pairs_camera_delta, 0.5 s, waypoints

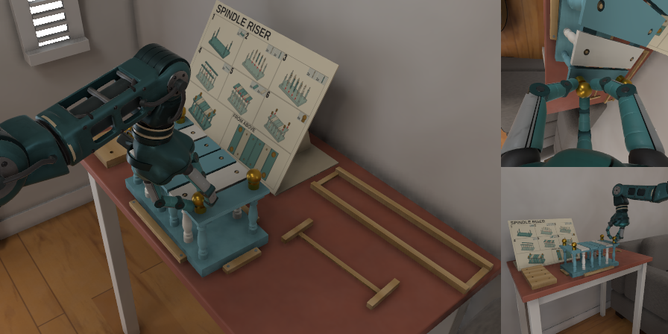R -86 50 897, 41 60 68, 83 -55 -2, 22, tips 0 -20 152, 16 9 152, -17 10 152. Base. Camera 763, 1 -78 -62

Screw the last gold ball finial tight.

position x=+1 y=-1 z=+1 rotation rx=-0.5 ry=+51.6 rz=+40.6 grip=-15 thumb thumb_x=+0 thumb_y=+9 thumb_z=-4 index index_x=-12 index_y=-8 index_z=-6 middle middle_x=+12 middle_y=-7 middle_z=-6 | base forward=+0 left=+0 turn_left=+0.0
